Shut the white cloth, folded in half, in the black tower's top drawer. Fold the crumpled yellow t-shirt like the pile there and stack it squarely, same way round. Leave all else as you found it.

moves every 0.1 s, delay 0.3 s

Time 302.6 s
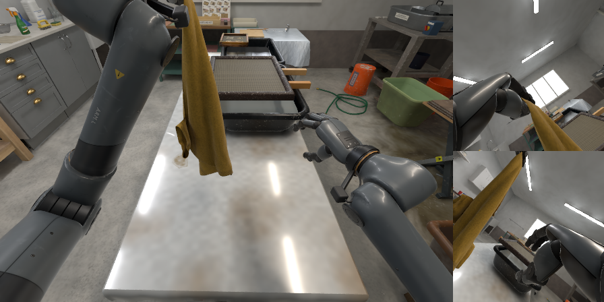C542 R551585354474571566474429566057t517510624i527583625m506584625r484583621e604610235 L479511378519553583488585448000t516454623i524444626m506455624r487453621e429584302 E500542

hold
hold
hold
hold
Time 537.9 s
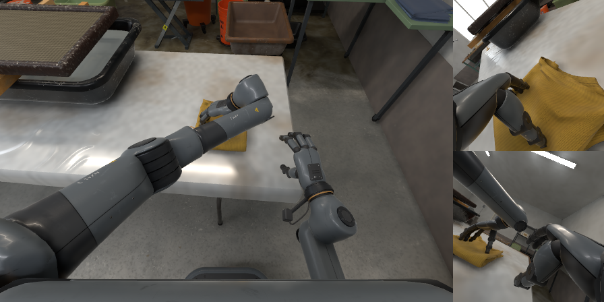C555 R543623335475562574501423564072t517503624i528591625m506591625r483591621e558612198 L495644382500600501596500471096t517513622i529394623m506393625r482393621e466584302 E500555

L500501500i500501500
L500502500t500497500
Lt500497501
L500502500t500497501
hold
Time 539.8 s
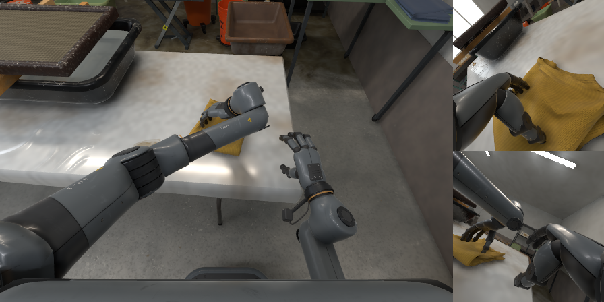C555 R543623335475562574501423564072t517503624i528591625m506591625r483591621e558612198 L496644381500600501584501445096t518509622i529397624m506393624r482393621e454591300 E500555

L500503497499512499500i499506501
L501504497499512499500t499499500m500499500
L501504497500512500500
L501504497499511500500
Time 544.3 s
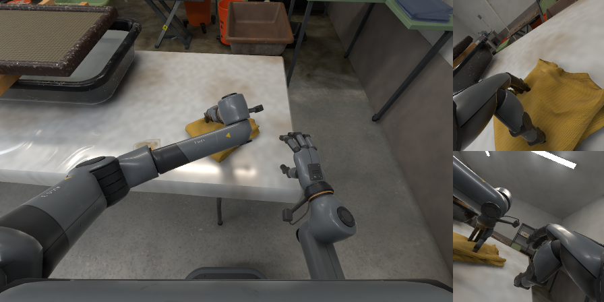C555 R543623335475562574501423564072t517503624i528591625m506591625r483591621e558612198 L497644377499600501544501410093t518508622i528404626m506393625r482393621e437594297 E500555

L500503496499514500500
L500504496499514500500i500503501
L500504496499514500500m500499500
L500503496499514500500i500502500
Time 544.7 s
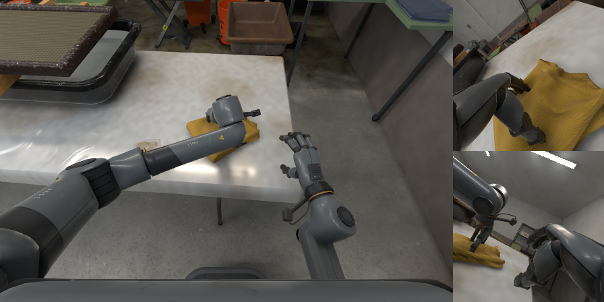C555 R543623335475562574501423564072t517503624i528591625m506591625r483591621e558612198 L497644376500600500528500404092t518508622i528405626m506394624r482393621e432594296 E500555

L500503496499514500500i500502500
L500504496499514500500i500501500
L501504496499514499500t500501500
L500503496499514500500
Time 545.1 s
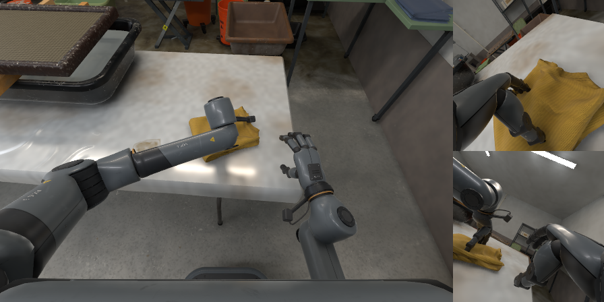C555 R543623335475562574501423564072t517503624i528591625m506591625r483591621e558612198 L497644375500600501508501400092t518508622i528405626m506393624r482393621e426594295 E500555

L500503496498514500500
L500503497499514500500
L501503496499514500500m500499501
L500503496499514500500
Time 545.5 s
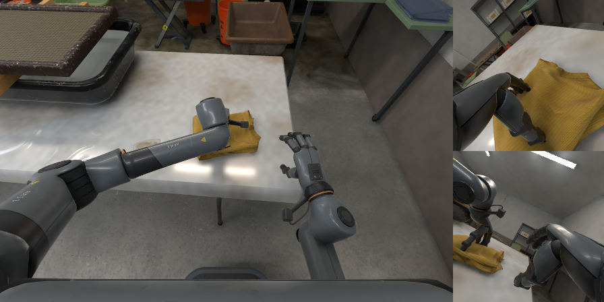C555 R543623335475562574501423564072t517503624i528591625m506591625r483591621e558612198 L498644374500600500488500401094t518508622i528403626m506393624r482393621e422592294 E500555

L500503496499514500500
L500503496499514500500i500502500
L501503496499514500500
L500503496499514500500
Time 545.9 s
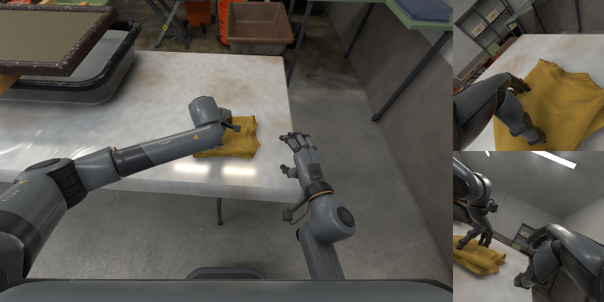C555 R543623335475562574501423564072t517503624i528591625m506591625r483591621e558612198 L498644372500600500468500405094t518509622i528403626m506393625r482393621e418590294 E500555

L500503496499514500500
L500503496499514500500
L500503496499514500500i500503501m500500499
L500503496499514501500
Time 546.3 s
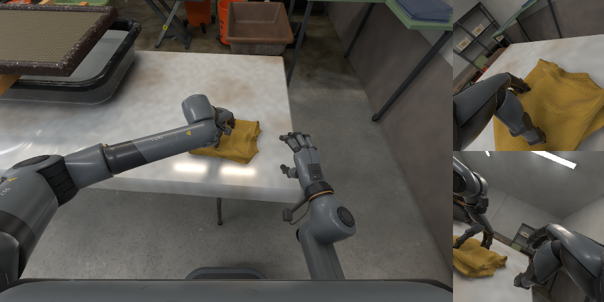C555 R543623335475562574501423564072t517503624i528591625m506591625r483591621e558612198 L498644371501600500449500414094t518509622i528403625m506393625r482393621e415587294 E500555

L500503496499514501500t499499500
L500503496499514500500i500503501
L500504496499514500500
L500503497500514501500t499500500
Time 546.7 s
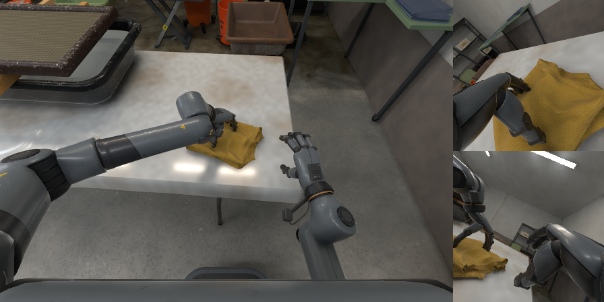C555 R543623335475562574501423564072t517503624i528591625m506591625r483591621e558612198 L499644370501600500433500426094t518509622i528404626m506393624r482393621e413583296 E500555

L500503497500514501500i500502500
L500503496499514501500
L500503496499514500500i500501500
L500503496499514500500i500501500
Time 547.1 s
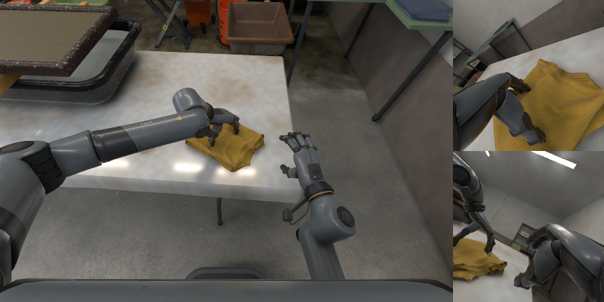C555 R543623335475562574501423564072t517503624i528591625m506591625r483591621e558612198 L499644369501600500419501441093t517508622i528404626m506393624r482393621e412580298 E500555

L500503496499514501500i500501500
L500503496499514501500i500501500m500499501
L500503496500514500500
L500503496500514500500
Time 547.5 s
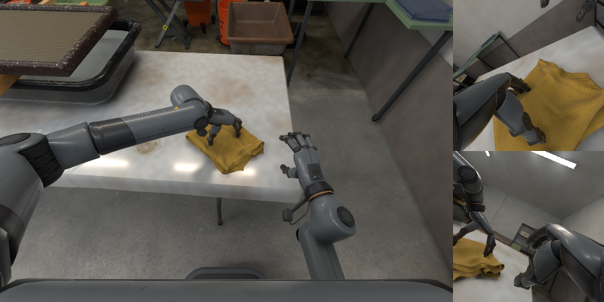C555 R543623335475562574501423564072t517503624i528591625m506591625r483591621e558612198 L499644367501600500409501458093t517508622i528403626m506393624r482393621e413577300 E500555

L501503496499514501500t500499500
L500503496499514501500t501500500
L500503496500515501500i500502501
L500503496500515501500
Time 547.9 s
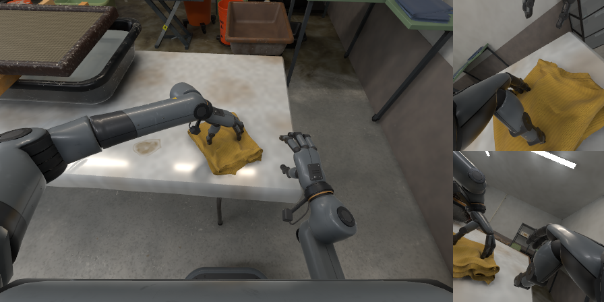C555 R543623335475562574501423564072t517503624i528591625m506591625r483591621e558612198 L500644366501600500403501475094t517508622i528403625m506393625r482393621e415576301 E500555

L500503496499514501500t499500500m500499499
L501503496499514500500i500503500
L501503496500514500500t499499500i500502500
L500502496500514501500
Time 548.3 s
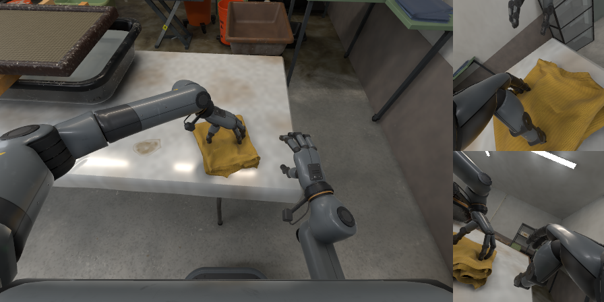C555 R543623335475562574501423564072t517503624i528591625m506591625r483591621e558612198 L500644364501600500400501498095t518509622i528403626m506393625r482393621e419576303 E500555

L500502497500513501500
L500503497500512501500
L500503497499510501500
L499502498499507501500t499500500
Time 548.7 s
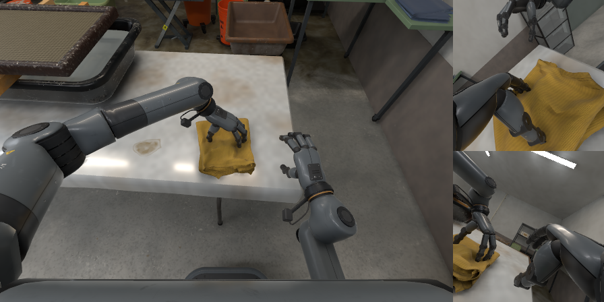C555 R543623335475562574501423564072t517503624i528591625m506591625r483591621e558612198 L500644363501600500402501518094t518508622i528403626m506393624r482393621e423576305 E500555

L500502499500504500500
Lm500500501
hold
hold
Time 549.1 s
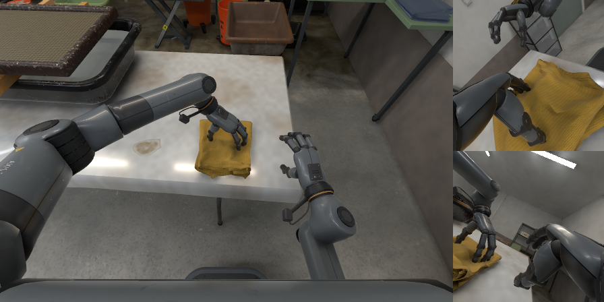C555 R543623335475562574501423564072t517503624i528591625m506591625r483591621e558612198 L500644362501600499405501530094t518508622i528403626m506392624r482393621e425576306 E500555

L499503500500501501500
Lm500500499
hold
Li500502500
Li500502501
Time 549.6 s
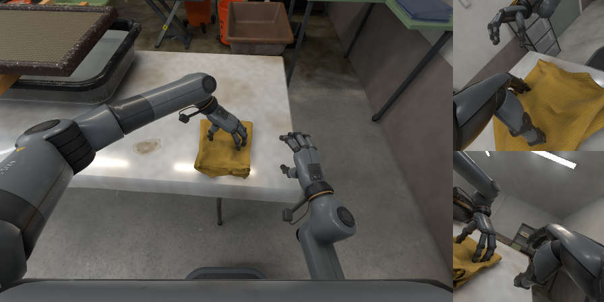C555 R543623335475562574501423564072t517503624i528591625m506591625r483591621e558612198 L501644362501600499405501530094t518509622i528403626m506393625r482393621e426576306 E500555

hold
Lt499499500i500503501
Li500502500
Li500501500
hold
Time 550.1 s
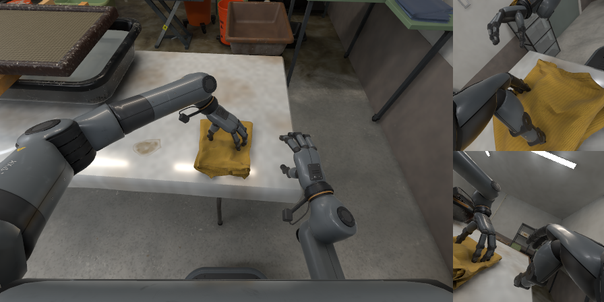C555 R543623335475562574501423564072t517503624i528591625m506591625r483591621e558612198 L501644362501600499405501530093t517508622i528404626m506393624r482393621e426576306 E500555

Li500501500
Li500501500
Li500500499
Li500501500m500500501
Li500501500
Li500501501
Li500503501
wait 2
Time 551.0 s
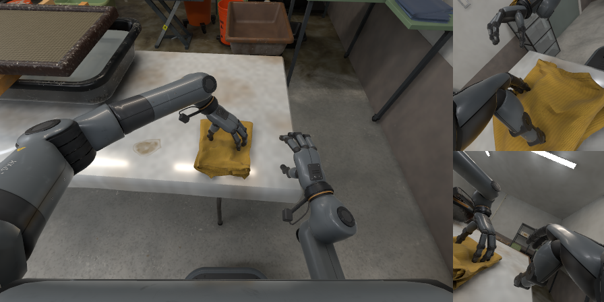C555 R543623335475562574501423564072t517503624i528591625m506591625r483591621e558612198 L501644362501600499405501530093t517508622i528404626m506393625r482393621e426576306 E500555

Li500502500
hold
Li500501500m500500499
hold
Li500503501
Lm500499500
hold
hold
Li500502500
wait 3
Lt500500501 B495500500
Li500503501 B482500500
B468500500
L499501494 B462500500
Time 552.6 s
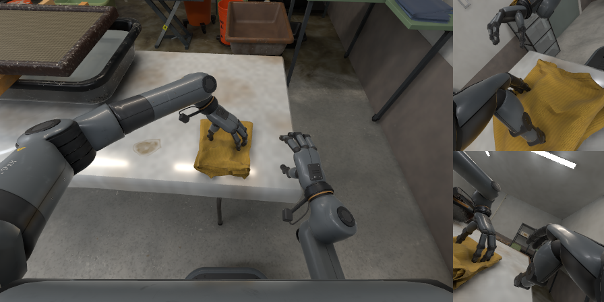C555 R543623335475562574501423564072t517503624i528591625m506591625r483591621e558612197 L501644362501600499405501530094t517508622i528404625m506393624r482393621e426576305 E500555

Lt502498500 B468500500
Li500501500m500500501 B483500500
hold
Li500499500
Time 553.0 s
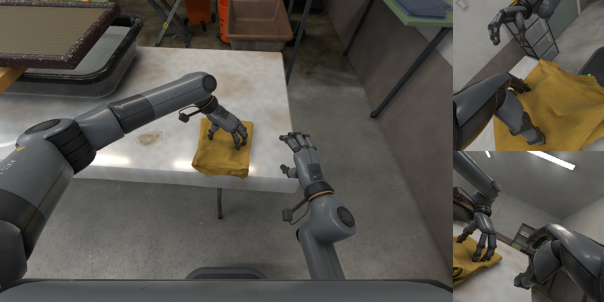C555 R543623336475562575501423564072t517503624i528591625m506591625r483591621e558612197 L501643363501600499405501531094t517509622i528405626m506393624r482393621e426577305 E500555

Lt500499501
Lm500501500
hold
Lt500500499
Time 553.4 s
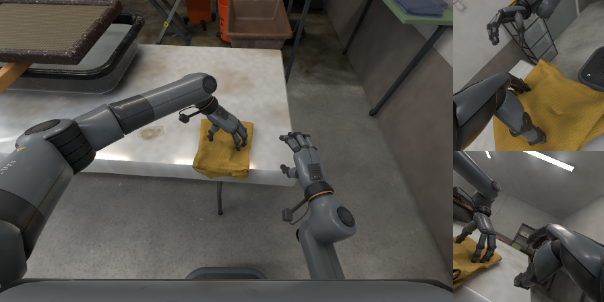C555 R543623335475562574501424564072t517503624i528591625m506591625r483591621e558612197 L501644361501600499405501531094t519508622i528404626m506392625r482393621e426576305 E500555

Lt500500499i500500499m500500499
Li500499499
Lt500499501
L500500500500500500500i500500501
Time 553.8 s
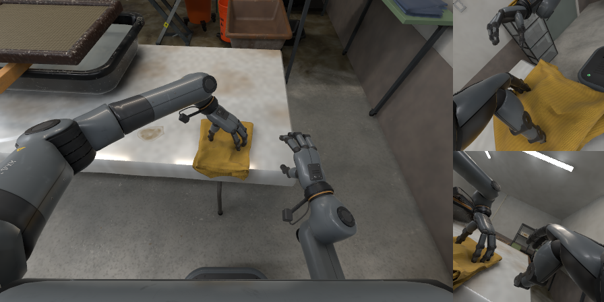C555 R543623335475562574501423564072t517503624i528591625m506591625r483591621e558612198 L501644362501600499405501531093t518508622i528404626m506393625r482393621e426576306 E500555

hold
Lt499499500i500501501
Li500501500
Lt499500499i500500499
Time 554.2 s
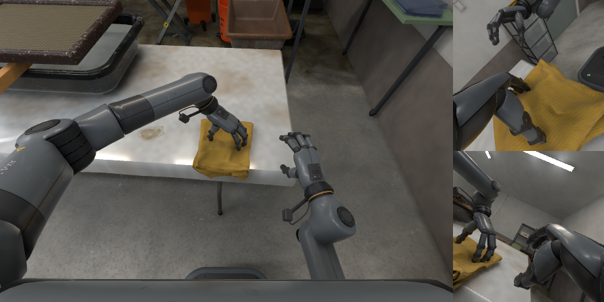C555 R543623335475562574501423564072t517503624i528591625m506591625r483591621e558612198 L501643362501600499405501531094t518508623i528402626m506393624r482393621e425576306 E500555

Li500498499
hold
Lt500499501
Lt500499501m500500501
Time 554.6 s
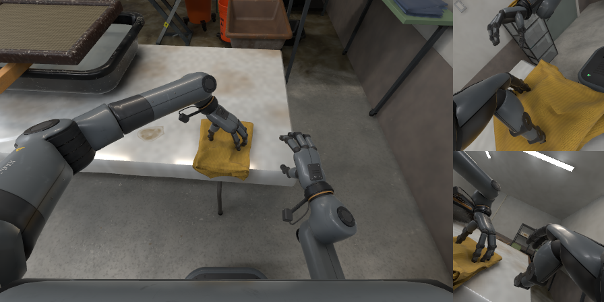C555 R543623335475562574501423564072t517503624i528591625m506591625r483591621e558612198 L501643362501600499405501531093t517508622i528403626m506393624r482393621e425576306 E500555

hold
Li500501500m500501501
Lt500500499
hold
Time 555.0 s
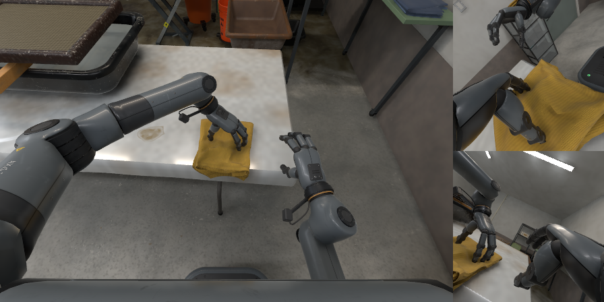C555 R543623335475562574501423564072t517503624i528591625m506591625r483591621e558612198 L500644362501600499405501531094t518508623i528402625m506392625r482393621e425576306 E500555

hold
Li500502501
Lm500501500
hold
Li500502500
hold
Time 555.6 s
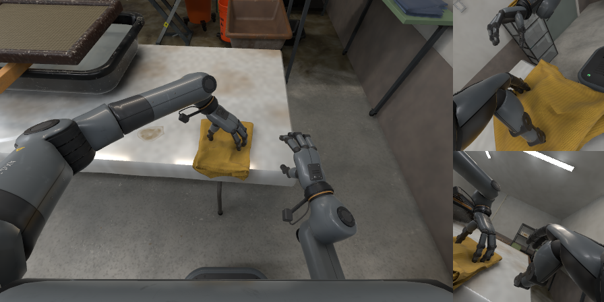C555 R543623335475562574501423564072t517503624i528591625m506591625r483591621e558612198 L501644362501600499405501531094t518508622i528402625m506393625r482393621e425576306 E500555

Li500501500
Lm500500499
hold
hold
hold
hold
hold
Lm500500501
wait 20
Li500502500
Lm500501499
hold
Li500502501
Li500503501
hold
Re505500500 Li500502501m500500501
Re511499500 Li500501500m500499501
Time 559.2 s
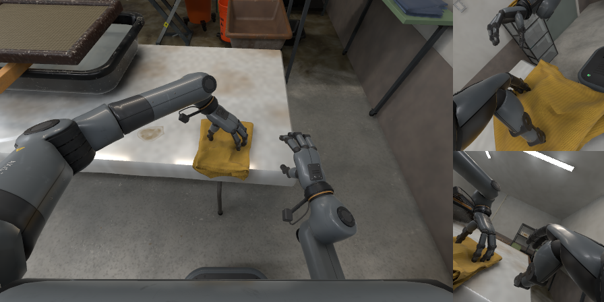C555 R543623335475562574501423564072t517503624i528591625m506591625r483591621e558612198 L501644362501600499405501531093t518508622i528404626m506394624r482393621e425576306 E500555

Re511499499
R500500500 Li500500499
Re505500499 Li500499500
hold
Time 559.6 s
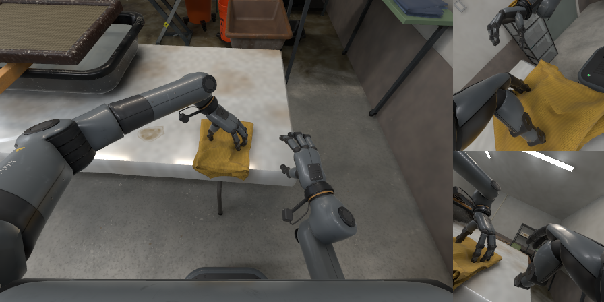C555 R543623335475562574501423564072t517503624i528591625m506591625r483591621e561612198 L501644362501600499405501531093t518508622i528405626m506393625r482393621e426576306 E500555

hold
hold
hold
Re495498497
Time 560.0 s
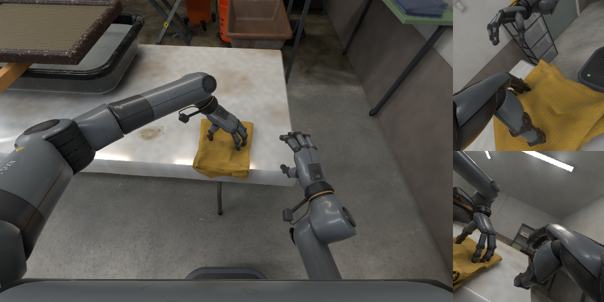C555 R543623335475562574501423564072t517503624i528591625m506591625r483591621e563611197 L500643362501600499405501531094t518508622i528403626m506393625r482393621e425576306 E500555

Re492498497 Li500499500
R501500501e489499496
Re485498496 Li500498499
R498503499501500500500e491498494
R497505497504500500500e496498491 Li500497499
R494509494506500500500e502495489
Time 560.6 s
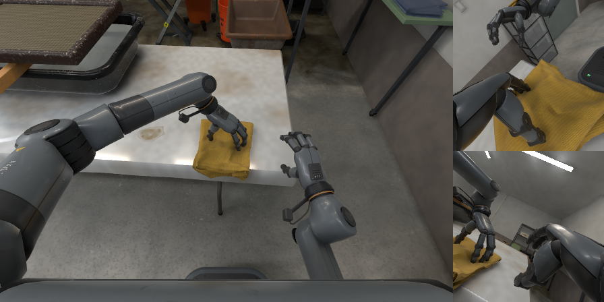C555 R544624335476562574501423564072t517503624i528591625m506591625r483591621e560612198 L500644362501600499405501531094t518508622i528403626m506393625r482393621e426577305 E500555

R490514491508500499500e507495490 Li500499500
R483519488511500499500
R482522486513501499500 Li500501500m500501500
R484522486513501499500
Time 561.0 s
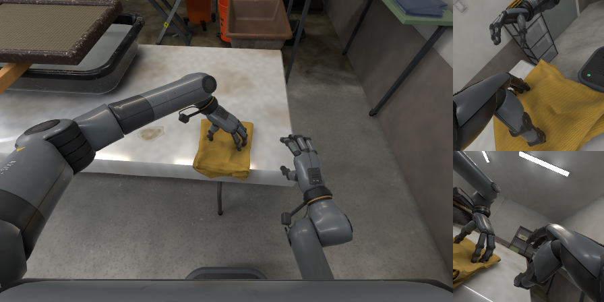C555 R542626334475556579501419558072t517503624i528591625m506591625r483591621e560610195 L501644362501600499405501531095t518508622i528400625m506393625r482393621e426576306 E500555

R484522487513500500500 Li500501500
R482523488513499500500e510505510
R480523488513499499500e508508514 Li500502500
R479522489513500499500e505510518
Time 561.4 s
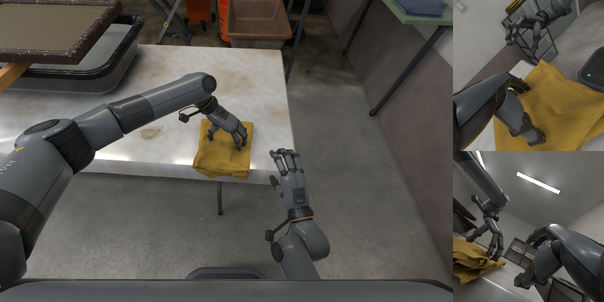C555 R534634328477539589502409540072t517503624i528591625m506591625r483591621e563609194 L501643362501600499405501531095t518508622i528400625m506393625r482393621e425576306 E500555

R480520492513500500500e507512523 Li500502501
R482516496511500500500e505512525 Li500503501m500500499
R484512501509500500500e501511524 Li500504501
R484509506507499500500e501510525
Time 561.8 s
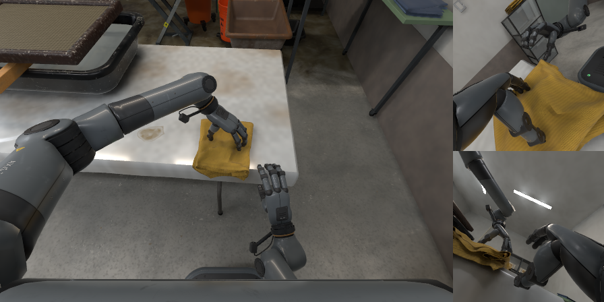C555 R526643323477520595501402521072t517503624i528591625m506591625r483591621e566614202 L501644362501600499405501531094t518508622i528401625m506393625r482393621e426576306 E500555

R485508509507499499500e503510528
R487507509507500499500e503509528 Lm500500501
R489506509506500500500e500508526
R492503508505500500500e500505521
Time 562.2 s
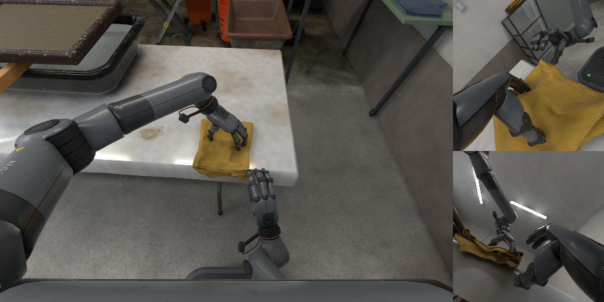C555 R519647325477508597500400508072t517503624i528591625m506591625r483591621e567618214 L501644362501600499405501531093t518508622i528404626m506393624r482393621e426576306 E500555

R495500506503500500500e502503514
R498497505e503501507 Lm500499500
R498494504 Li500502501
R498492503
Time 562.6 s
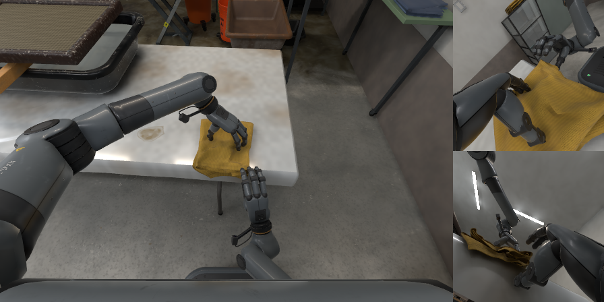C555 R515648328477500597500400500072t517503624i528591625m506591625r483591621e567621223 L501644362501600499405501531093t518508621i528404626m506393625r482393621e426576305 E500555

R499491502 Li500503501
R500491502 Li500502500
R500493501
R500496500 Li500501500
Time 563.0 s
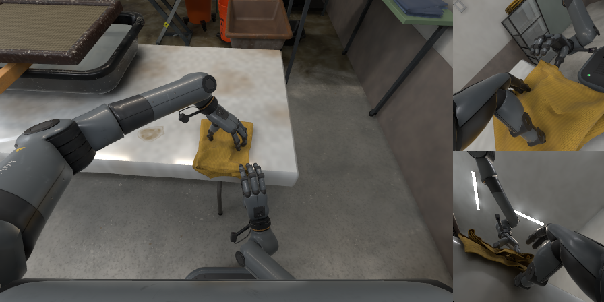C555 R514645329477501597500400501072t517503624i528591625m506591625r483591621e568621223 L501644362501600499405501531093t518508622i528404626m506393625r482393621e426576306 E500555

R500498500 Li500501500
Li500501500
Li500501500
hold
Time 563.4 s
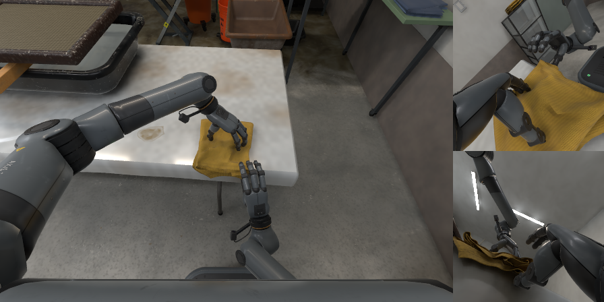C555 R514643329477501597500400501072t517503624i528591625m506591625r483591621e568620222 L501644362501600499405501531093t518508622i528404626m506393625r482393621e426576306 E500555

Li500501500m500499500
hold
hold
Li500502501
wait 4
Li500501500
hold
Li500500499
hold
hold
Li500501501
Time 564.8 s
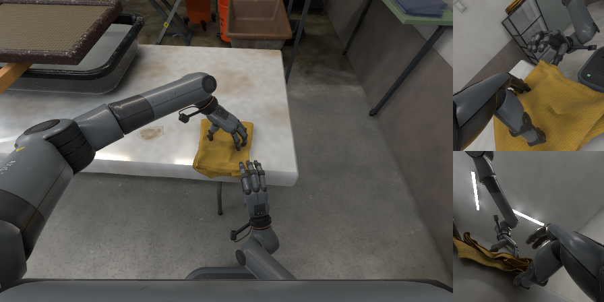C555 R514643329477501597500400501072t517503624i528591625m506591625r483591621e568620222 L501644362501600499405501531094t518508622i528403626m506393625r482393621e426576306 E500555

hold
L500502500i500503501
hold
Lm500500499
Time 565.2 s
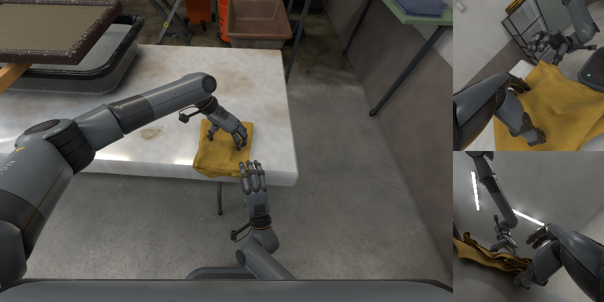C555 R514643329477501597500400501072t517503624i528591625m506591625r483591621e568620222 L501644362501600499405501531094t518508622i528403626m506393625r482393621e426576306 E500555

hold
L500502498
L500502496
L500502495
L500502494m500499501
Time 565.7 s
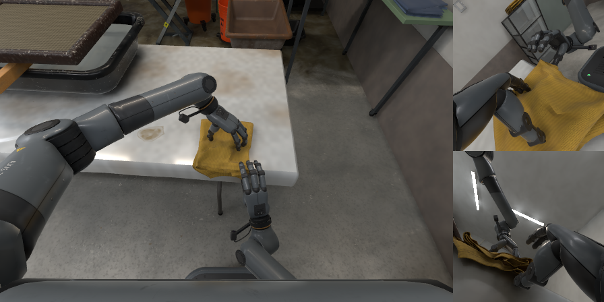C555 R514643329477501597500400501072t517503624i528591625m506591625r483591621e568620222 L501644362501600499405501531093t517508622i528404626m506393624r482393621e425577305 E500555

L500502494
L499502495t501500501
L499503495
L499503494
